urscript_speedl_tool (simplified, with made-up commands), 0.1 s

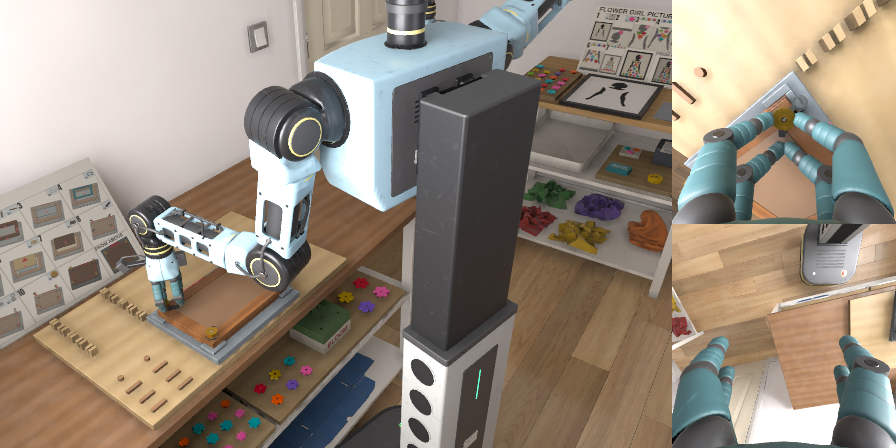R 190 480 1396, 0 100 0, -75 0 -66, 112, tips 19 -66 131, 19 66 131, -19 66 131, -19 -66 131. L -396 828 973, 0 100 0, -23 0 97, 17, tips 19 16 130, 19 -17 131, -19 -4 131, -19 6 130. Base. Camera 904, -2 55 83, 100 4 0

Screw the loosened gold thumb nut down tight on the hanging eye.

right: speedl(in_tool([0.000, 0.000, 0.000, 0.00, 0.00, 0.00]), a=5)
right: rq_move(0)
right: set_thumb([0.000, 0.000, 0.000])
right: set_index([0.000, 0.000, 0.000])
right: set_middle([0.000, 0.000, 0.000])
right: set_ring([0.000, 0.000, 0.000])
left: speedl(in_tool([-0.005, -0.015, -0.001, 0.01, -0.01, 1.05]), a=5)
left: rq_move(252)
left: set_thumb([0.000, 0.000, 0.000])
left: set_index([0.000, 0.000, 0.000])
left: set_middle([0.000, 0.000, 0.000])
left: set_ring([0.000, 0.000, 0.000])
set_base([0.000, 0.000, 0.00])
